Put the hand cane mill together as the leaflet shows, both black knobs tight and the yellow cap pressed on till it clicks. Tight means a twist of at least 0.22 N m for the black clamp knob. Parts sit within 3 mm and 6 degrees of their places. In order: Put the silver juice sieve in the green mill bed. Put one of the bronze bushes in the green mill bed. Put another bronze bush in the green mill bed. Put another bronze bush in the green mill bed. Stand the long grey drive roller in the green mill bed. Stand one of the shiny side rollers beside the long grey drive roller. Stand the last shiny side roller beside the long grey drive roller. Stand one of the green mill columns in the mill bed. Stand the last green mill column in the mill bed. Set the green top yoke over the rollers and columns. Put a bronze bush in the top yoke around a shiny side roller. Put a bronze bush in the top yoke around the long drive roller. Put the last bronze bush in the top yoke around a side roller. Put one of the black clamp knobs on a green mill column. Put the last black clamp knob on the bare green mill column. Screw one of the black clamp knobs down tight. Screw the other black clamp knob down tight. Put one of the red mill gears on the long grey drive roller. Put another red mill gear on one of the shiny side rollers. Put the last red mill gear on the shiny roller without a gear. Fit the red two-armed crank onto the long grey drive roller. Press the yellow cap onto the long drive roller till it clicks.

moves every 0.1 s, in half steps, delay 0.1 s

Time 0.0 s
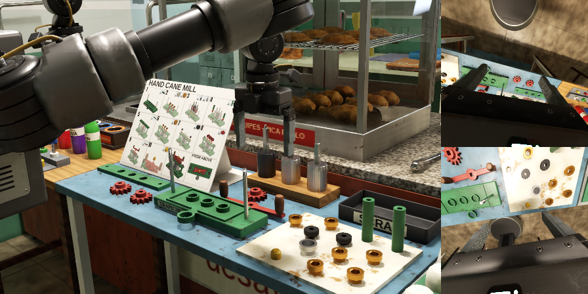C517 R515581508500600500576500435110e516504448 L415556531500600500424500565110e367476569

hold
R500494500 L500494500
R500480500e500480500 L500480500e500480500
R500462500e500462500 L500462500e500462500
R498450499e500452500 L498450499e500452500
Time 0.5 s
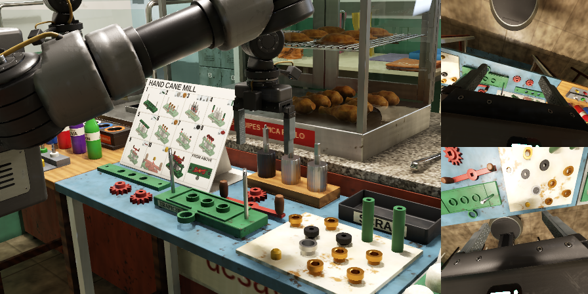C517 R515579508500600500576500435110e515503448 L415554531500600500424500565110e367475569

R498450499e500454500 L498452499e500454500
R498460499e500458500 L498460499e502458501
R500476500e500472500 L500476500e502472501
hold
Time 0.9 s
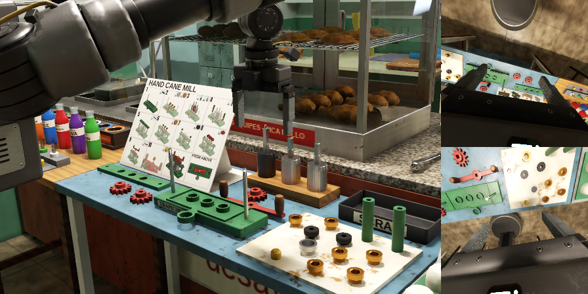C517 R515570508500600500576500435110e515493448 L415544531500600500424500565110e367465569

hold
hold
hold
hold
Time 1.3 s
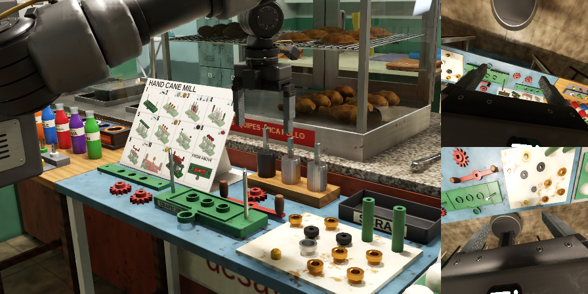C517 R515570508500600500576500435110e516492448 L415544531500600500424500565110e367464569

B504500500
B514500499
B528500497
B542500496
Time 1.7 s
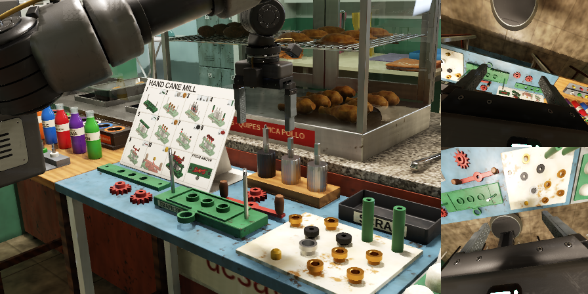C517 R517568510500600500576500435110e517492450 L416544532501600500424500566110e368464571

B551500496
B558500495
B560500494
B559500494
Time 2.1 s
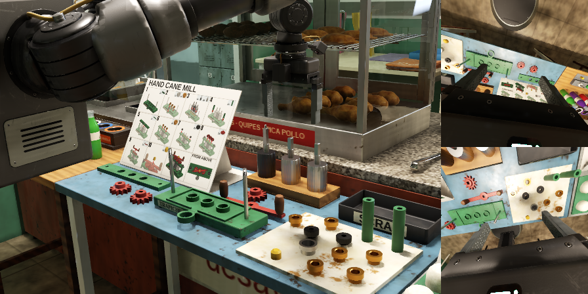C517 R534570526500600500575500434110e531492464 L434544550500600500425500566110e384464587

B553500494
B543500495
B532500497
B519500499
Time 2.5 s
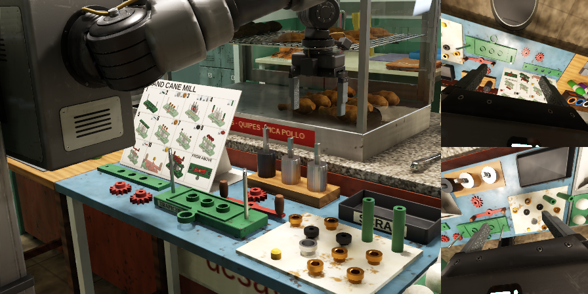C517 R549570540500600500574500433110e546492479 L450545566500600500426500568110e401464604

hold
hold
hold
hold
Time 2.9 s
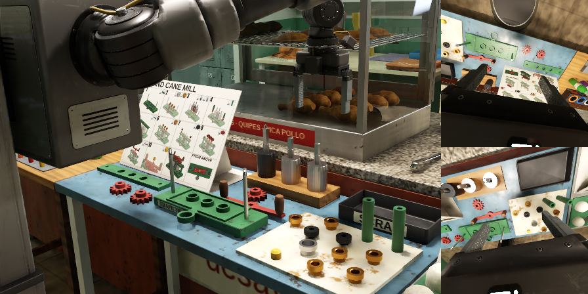C517 R551569541500600500574500432110e549492482 L451544567500600500426500568110e404464607

hold
hold
hold
hold
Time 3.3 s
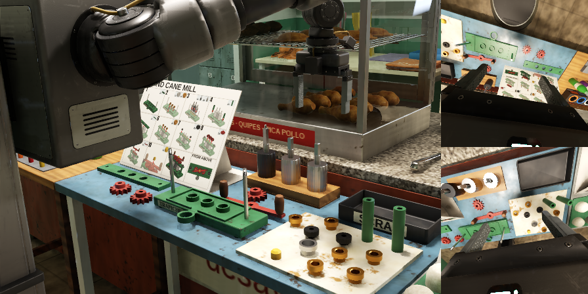C517 R551570542500600500574500432110e549492482 L451544568500600500426500568110e404464607

hold
E508507
E518515
E521518
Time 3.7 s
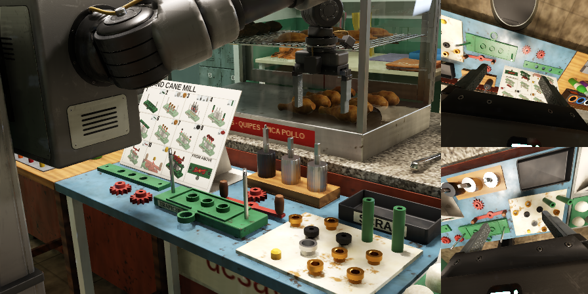C517 R551569541500600500574500432110e549492482 L451544567500600500426500568110e404464607

hold
hold
hold
hold
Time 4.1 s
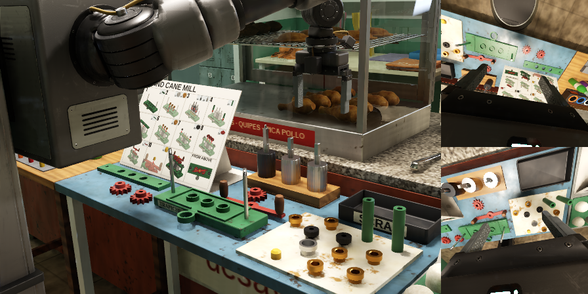C517 R551569541500600500574500432110e549492482 L451544567500600500426500568110e404464607

hold
hold
hold
R495514485500494500460e503498487 L492514512500494500460e490500505
R489530470500484500460e508496473 L486530525500484500460e481502510
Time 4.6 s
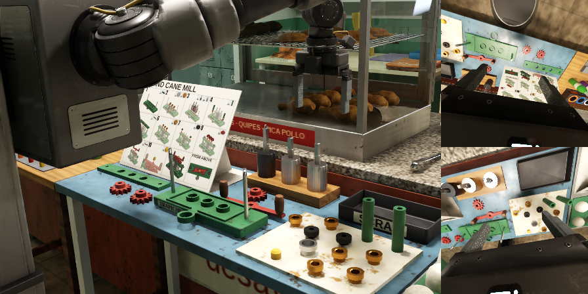C517 R551569541500600500574500432110e549492482 L451544567500600500426500568110e404464607

R484550454500464500460e509490463 L484540534500460500460e480512520
R482562445500446500500e510494458 L484540534500436500460e486522525
R480574435500434500461e517512454 L484542534500422500472e488526526
R478578433502428501500e521532452 L485542532500420500500e483514517
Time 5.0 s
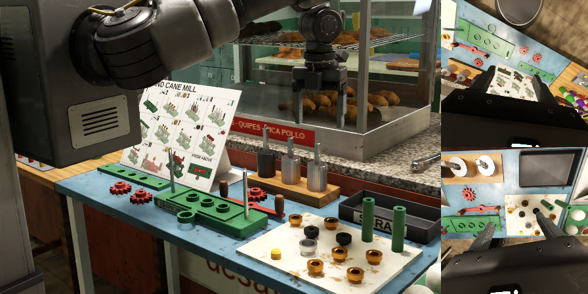C517 R548578533500600500587499451080e551491475 L448551573500600500412500547070e401466611

R478582431500426500500e521540455 L485542532500422500500e484512515
R478582431500426500500e518542458 L484542531500422500500e486520519
R477580432500426500500e517546459 L485542529501422498500
R477582432499426502500e517556456 L484544531501420498500
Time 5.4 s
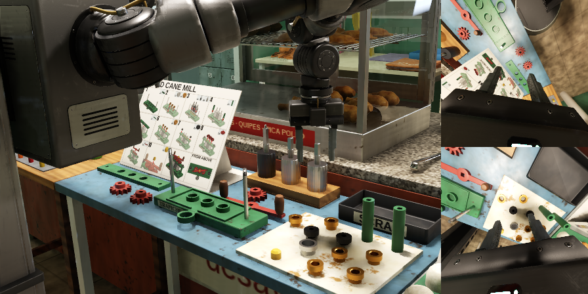C517 R544595520501600500600499500056e555498466 L445560579500600500400500493057e398470615

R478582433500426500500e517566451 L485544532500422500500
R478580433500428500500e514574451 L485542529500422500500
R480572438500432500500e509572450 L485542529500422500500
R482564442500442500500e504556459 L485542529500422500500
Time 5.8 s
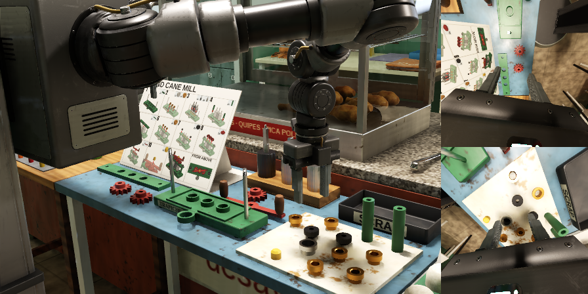C517 R539611506500600500587500550056e558511457 L442569586500600500419500441057e396477620

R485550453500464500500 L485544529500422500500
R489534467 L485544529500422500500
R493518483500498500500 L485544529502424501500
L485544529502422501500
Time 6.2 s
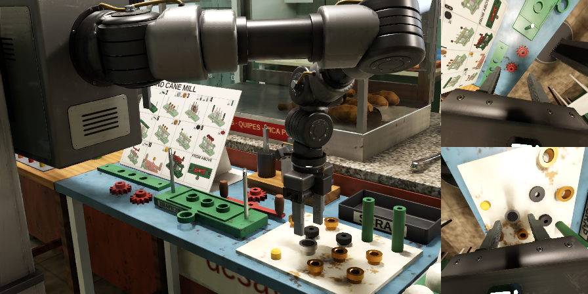C517 R536622496500600500570500572056e558520450 L439578592500600500462500408057e393485624

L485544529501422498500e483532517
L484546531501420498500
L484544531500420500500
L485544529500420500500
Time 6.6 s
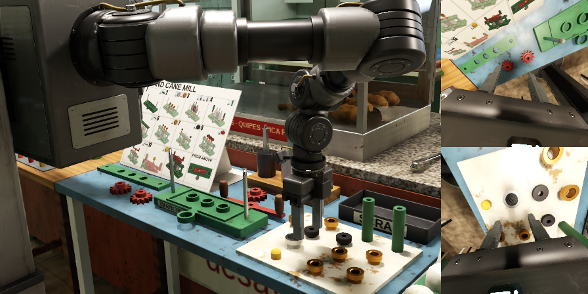C517 R536623495500600500570500572056e558520450 L436587598500600500516500401057e390492628

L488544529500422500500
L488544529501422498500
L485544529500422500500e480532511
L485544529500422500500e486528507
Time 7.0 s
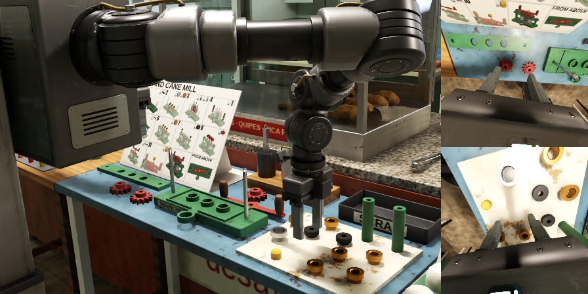C517 R536623495500600500570500572056e558520450 L434596604500600500566500425057e386500631

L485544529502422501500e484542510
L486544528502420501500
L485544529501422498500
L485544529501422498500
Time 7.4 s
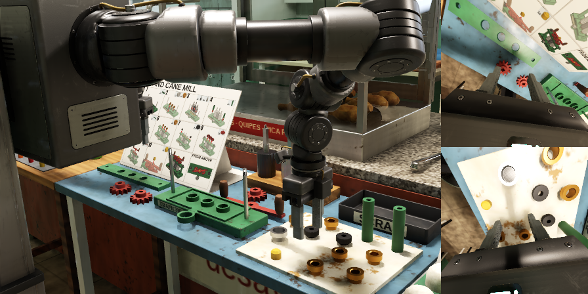C517 R536623495500600500570500572056e558520450 L431605610499600500595501470057e382508633

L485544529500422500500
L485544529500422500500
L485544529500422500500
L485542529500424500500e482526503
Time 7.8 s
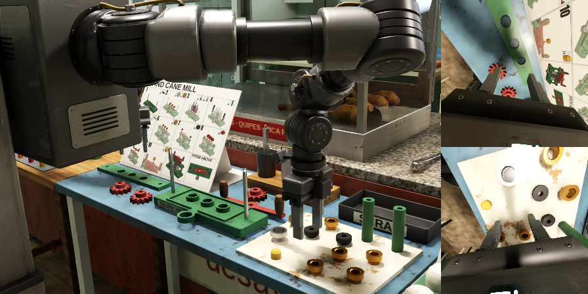C517 R536623495500600500570500572056e558520450 L428614616500600500597500525057e377516634

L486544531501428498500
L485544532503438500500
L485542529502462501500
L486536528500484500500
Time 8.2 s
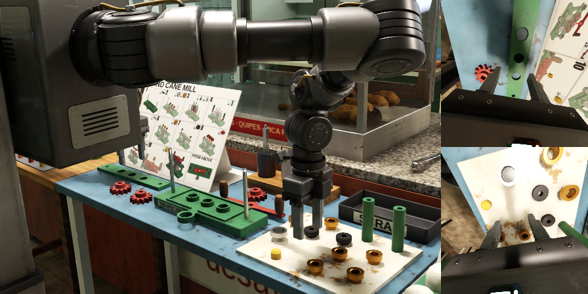C517 R536623495500600500570500572056e558520450 L425623622500600500573500569057e374523634

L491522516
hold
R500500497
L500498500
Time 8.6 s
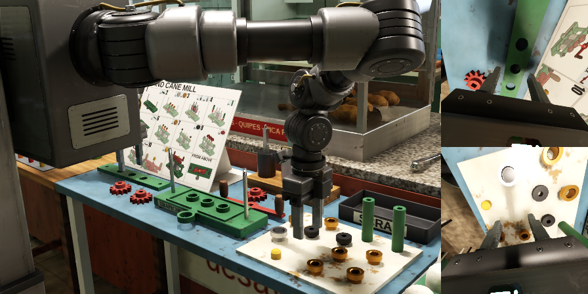C517 R536623496500600500570500572056e558520450 L423628626500600500568500574057e372526634

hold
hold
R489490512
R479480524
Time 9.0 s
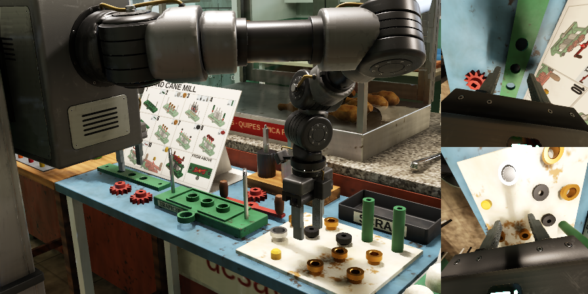C517 R536623495500600500570500572056e558520449 L423628626500600500568500574057e372526634

R467478540
R457486553
R454500556
R458512551
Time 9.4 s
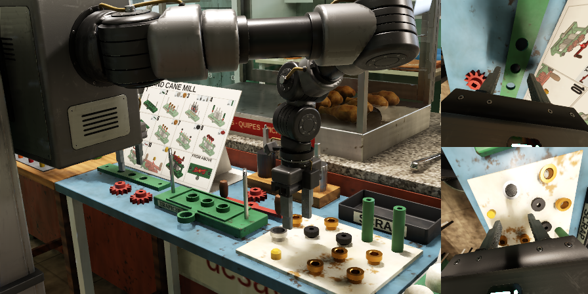C517 R530620502500600500570500571056e558519459 L423628626500600500568500574057e372526634

R467520540
R476520527e493510544
R487514512
hold
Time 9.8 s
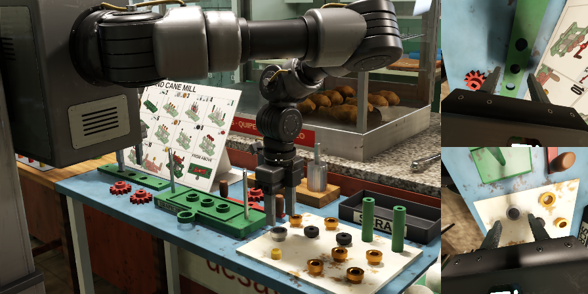C517 R523623511500600500570500572056e556522471 L423628626500600500568500574057e372526634

hold
hold
R500514503
R500526503
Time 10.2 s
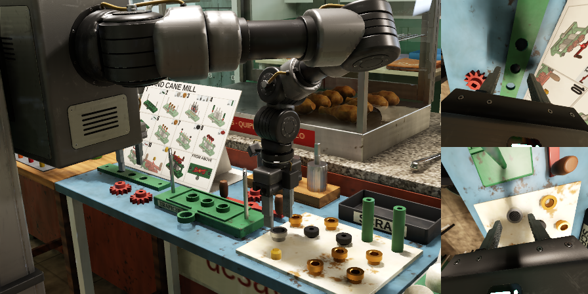C517 R522623511500600500570500572056e556522472 L423628626500600500568500574057e372526634

R499532502
R498530499500500500491
R500522500
R498514499
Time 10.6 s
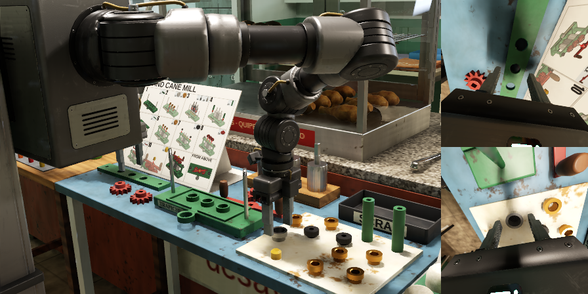C517 R522629512500600500570500572056e556526473 L423628626500600500568500574057e372526634

R500506500
hold
hold
R500500500500500500460
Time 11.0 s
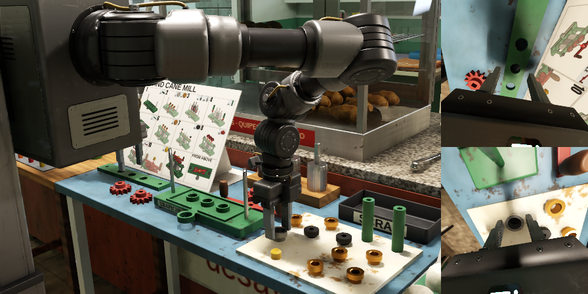C517 R522631512500600500570500571047e556528473 L423628626500600500568500574057e372526634

R500500500500500500460
R500500500500500500490
R500500500500500500490
R500500500500500500490
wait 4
R500490500
R500478500
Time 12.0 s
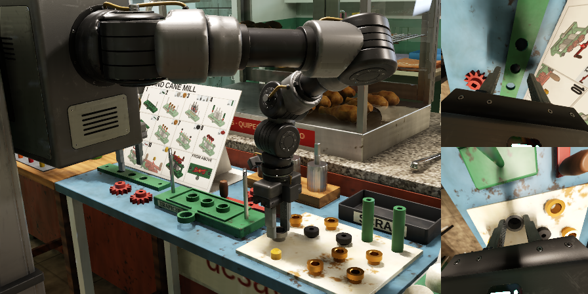C517 R522631512500600500570500571037e556528473 L423628626500600500568500574057e372526634

R496462502500496500500
R488448505500492500500
R482430508500482500500
R477416511500470500500e494432519
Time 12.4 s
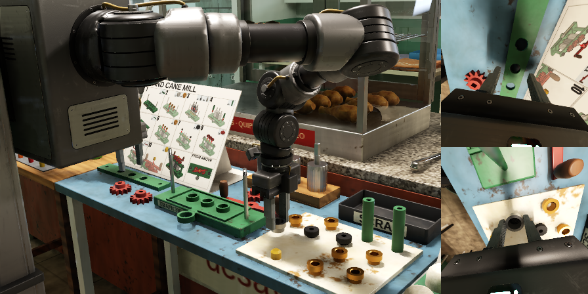C517 R522624512500600500568500573037e556523473 L423628626500600500568500574057e372526634

R473408513500464500500
R467406516500462500500
R462410520499462502500
R453414523499460502500
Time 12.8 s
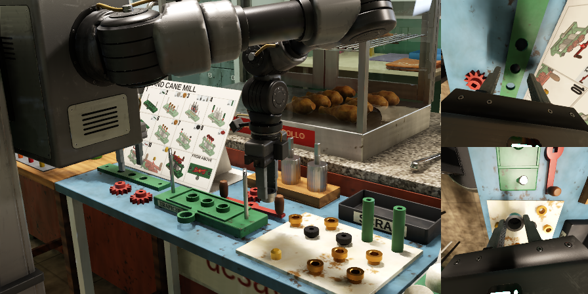C517 R516606515500600501550499587037e555509477 L423628626500600500568500574057e372526634

R442426529500462500500
R432442536500462500500e458444569
R421470542498462499500
R414496544500460500500
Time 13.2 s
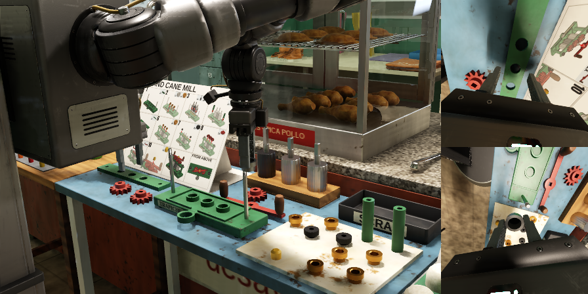C517 R505591520500600501525499597037e549497487 L423628626500600500568500574057e372526634

R416526541499462502500
R423548539499462502500
R432564536502462501500
R437570533502462501500e450560576
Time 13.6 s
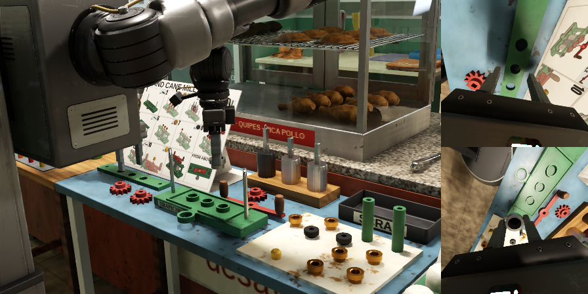C517 R489595529500600499498501600037e538499507 L423628626500600500568500574057e372526634

R442576529502462501500
R448578526501464498500
R453576523501468498500
R462568520501476498500
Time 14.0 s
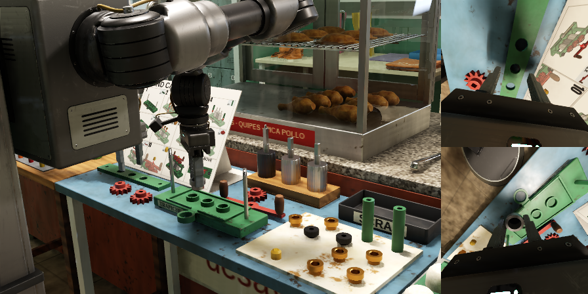C517 R477610535500600500471500596037e528513521 L423628626500600500568500574057e372526634

R471552515502486501500
R479536508
R490518505
hold
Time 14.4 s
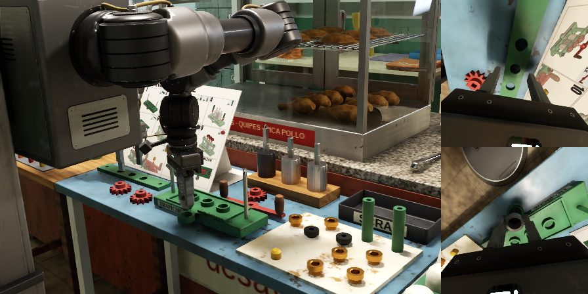C517 R470621539500600500460500592037e522523526 L423628626500600500568500574057e372526634

R500500500
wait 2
R498508499
R498516499
R498520499
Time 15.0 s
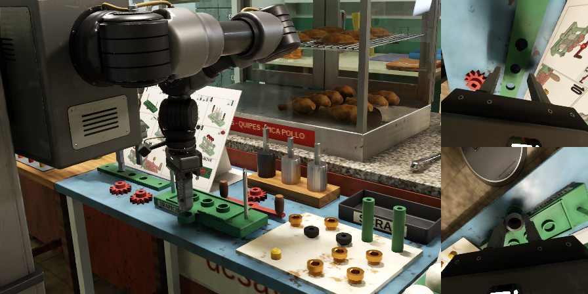C517 R470623539500600500460500592037e522525527 L423628626500600500568500574057e372526634

R500520500
R500518500
R500518500
R500514500
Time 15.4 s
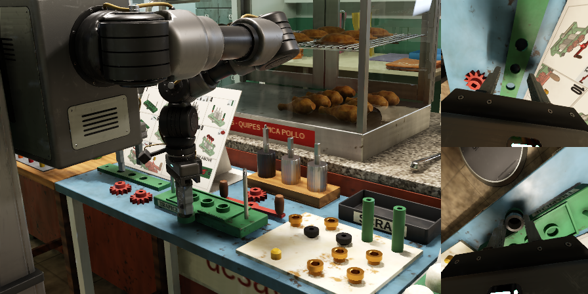C517 R470627539500600500460500592037e521528527 L423628626500600500568500574057e372526634

R500512497
hold
R500502500
hold
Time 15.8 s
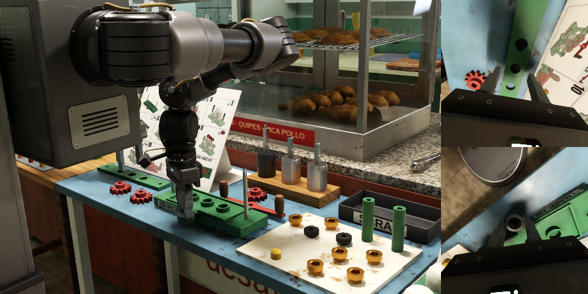C517 R469629539500600500460500592037e521530527 L423628626500600500568500574057e372526634

hold
R500500500
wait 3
R500500500500500500515
R500500500500500500511
hold
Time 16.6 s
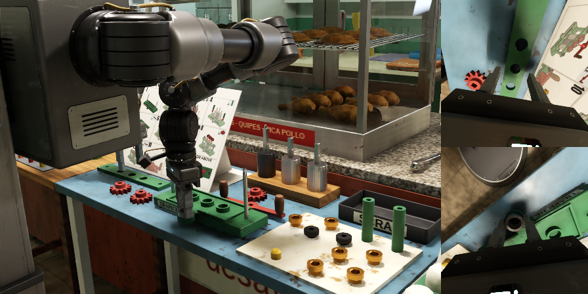C517 R469629539500600500460500592037e521530527 L423628626500600500568500574057e372526634

hold
R500496500
R501486498
R504472498500502500500
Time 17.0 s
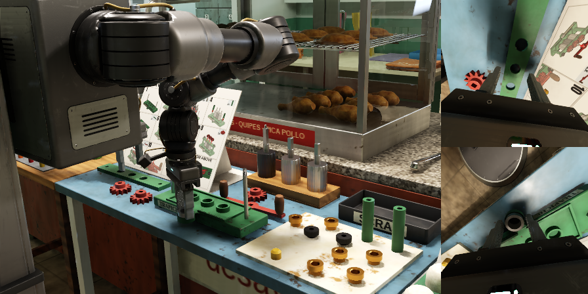C517 R469629539500600500460500592048e521530527 L423628626500600500568500574057e372526634

R514458496500504500500
R528444495500512500505
R546432493500524500500
R559424490500536500500
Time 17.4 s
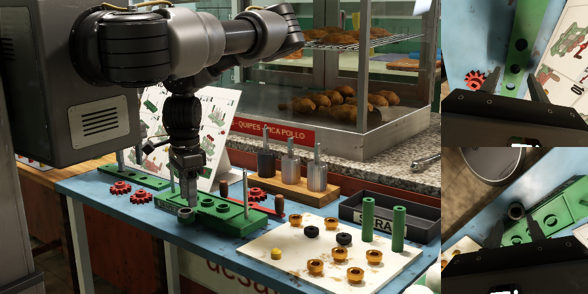C517 R473619538500600500466500594048e524524525 L423628626500600500568500574057e372526634

R569422488500540500500
R574422488500542500497
R581428486500542500500e553430424
R585436484497542500500
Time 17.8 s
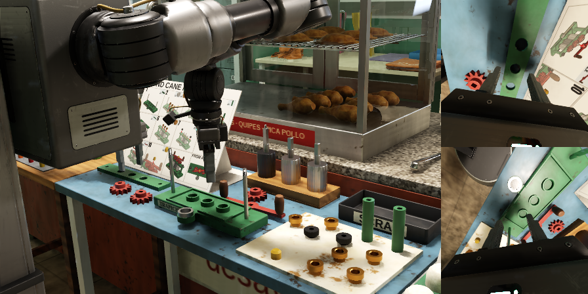C517 R487604536500600501494499600050e535510513 L423628626500600500568500574057e372526634

R594446484499544502500
R600460483500544500500
R605482483500542500500
R604508482498542499500
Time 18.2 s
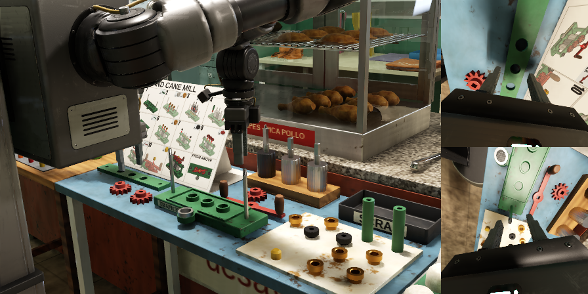C517 R507594533500600501524499597050e545500496 L423628626500600500568500574057e372526634

R597538484500544500500
R583564487500542500500e524544457
R570582490500542500500
R553590491498540499500
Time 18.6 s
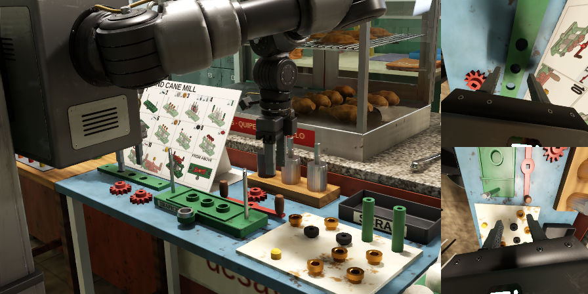C517 R525603530499600500552500586050e552506482 L423628626500600500568500574057e372526634

R538588493500536497500
R528578495501526498500
R518560497
R510542498501504498500
